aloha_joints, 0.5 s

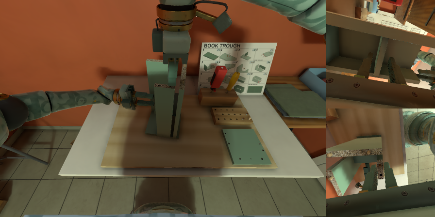R joints 116 16 -83 96 -114 124 -50, 422 -22 356, 0 0 -100, -100 0 0, 16. L joints 82 34 -108 70 -9 76 125, 512 52 179, -15 -99 1, -1 1 100, 35. Torso joints 325. Base. Head 0 50. Camera 149 1 556, 64 0 -77, 0 -100 0
[1.427, 0.589, -1.882, 1.213, -0.154, 1.320, 2.183, 0.32, 2.032, 0.276, -1.455, 1.671, -1.983, 2.157, -0.878, 0.15, 0.325, 0.000, 0.000, 0.000, 0.002, 0.872]

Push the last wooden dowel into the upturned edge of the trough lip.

[1.429, 0.591, -1.882, 1.217, -0.153, 1.317, 2.185, 0.32, 1.987, 0.591, -1.503, 1.850, -2.015, 2.129, -1.014, 0.15, 0.324, 0.000, 0.000, 0.000, 0.003, 0.872]
